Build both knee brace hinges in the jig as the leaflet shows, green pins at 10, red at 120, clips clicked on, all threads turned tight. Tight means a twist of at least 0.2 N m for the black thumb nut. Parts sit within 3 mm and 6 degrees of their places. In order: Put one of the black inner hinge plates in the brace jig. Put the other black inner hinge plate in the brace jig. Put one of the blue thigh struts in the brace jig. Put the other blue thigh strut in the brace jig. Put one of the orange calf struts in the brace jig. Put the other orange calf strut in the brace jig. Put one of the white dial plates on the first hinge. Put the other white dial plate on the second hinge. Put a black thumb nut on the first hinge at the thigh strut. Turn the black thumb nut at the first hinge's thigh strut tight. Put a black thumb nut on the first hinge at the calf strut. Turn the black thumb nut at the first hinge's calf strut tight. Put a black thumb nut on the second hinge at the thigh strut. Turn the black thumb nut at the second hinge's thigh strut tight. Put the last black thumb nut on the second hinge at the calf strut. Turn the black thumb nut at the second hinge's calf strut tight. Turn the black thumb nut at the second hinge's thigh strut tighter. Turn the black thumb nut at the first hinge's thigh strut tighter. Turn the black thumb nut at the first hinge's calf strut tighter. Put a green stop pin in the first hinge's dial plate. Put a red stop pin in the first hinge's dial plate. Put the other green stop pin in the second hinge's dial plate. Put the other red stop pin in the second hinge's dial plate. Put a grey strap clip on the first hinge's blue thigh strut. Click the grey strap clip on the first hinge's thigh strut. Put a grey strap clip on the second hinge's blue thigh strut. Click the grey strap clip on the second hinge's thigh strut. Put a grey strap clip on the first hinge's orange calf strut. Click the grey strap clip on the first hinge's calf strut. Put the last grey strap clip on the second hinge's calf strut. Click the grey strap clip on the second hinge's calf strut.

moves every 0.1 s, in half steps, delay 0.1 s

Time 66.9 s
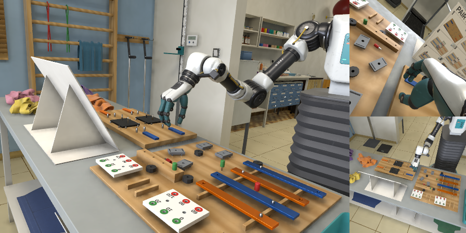C514 R504557460500600502417501444035t515522624i524572625m506572625r490540566l479539560e586537516

R551496387500504500500
R551498387498504500500
R551496387498506500500
R549496391498506500500
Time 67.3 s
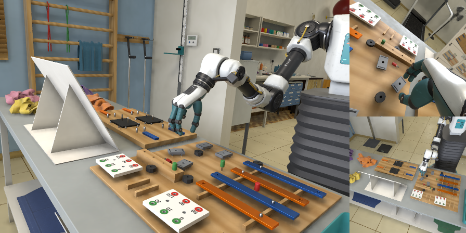C514 R515557435500600501415500447035t515522624i524572625m506572625r490540566l478539559e597535490

R551496389498506500500
R545496402
R535496423500504500500
R520496456
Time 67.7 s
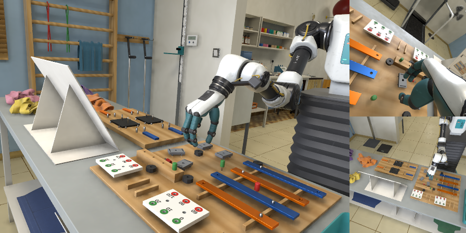C514 R524557414500600500413500450035t515522624i524572625m506572625r490540566l478539559e603528476

R513496479
hold
hold
R502498502
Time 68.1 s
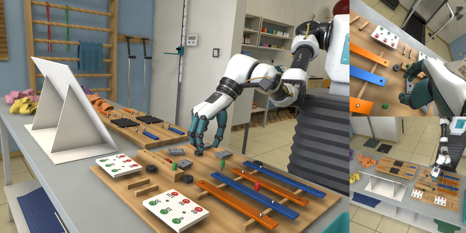C514 R526557410500600500413500451035t515522624i524572625m506572625r490540566l478539559e604527475

hold
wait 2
R500498500
hold
hold
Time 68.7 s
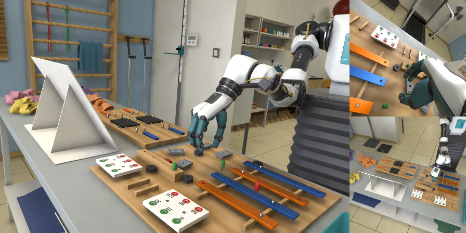C514 R526557410500600500413500451035t515522624i524572625m506572625r490540566l478539559e604527475

hold
B500500501
R504496501 B500499511
B500498528
B500498545
